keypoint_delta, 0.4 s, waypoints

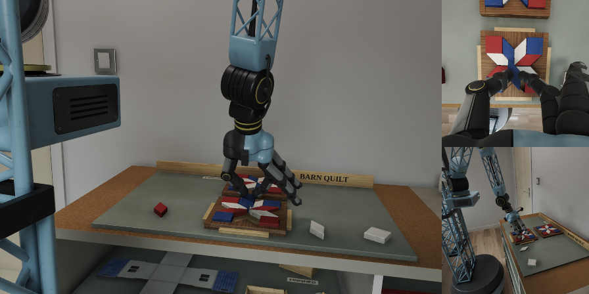R 78 296 884, 8 92 38, 98 0 -21, 8, tips 0 -16 176, 30 112 167, 0 15 179, -30 113 166. Camera 391, 1 21 98, 100 -2 0

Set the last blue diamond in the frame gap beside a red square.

R514520478506500499490501502t500503499i500506495m500494498r500501499
